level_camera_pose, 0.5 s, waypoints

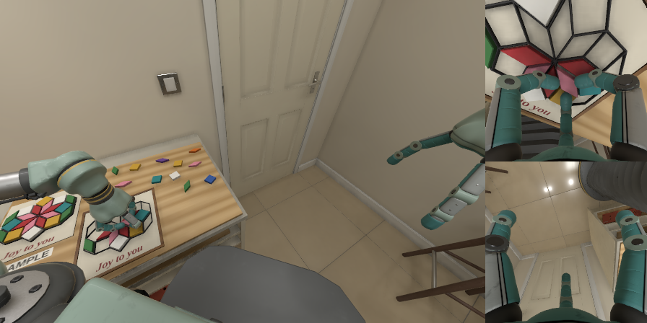R 338 226 172, 0 100 0, -96 0 27, 142, tips 0 -82 147, 71 41 147, -71 41 147. L -361 495 246, 0 100 0, -10 0 100, 23, tips 0 22 133, 16 -10 132, -16 -9 133. Base. Camera 524, 0 68 73, 100 0 0
R584556293500600500404500527142t500500500i500500500m500500500 L410624311500600500490500600023t500500500i500500500m500500500 B500500500

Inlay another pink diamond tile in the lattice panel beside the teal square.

L410624311500600500490500600021t500499500i500501500m500501500
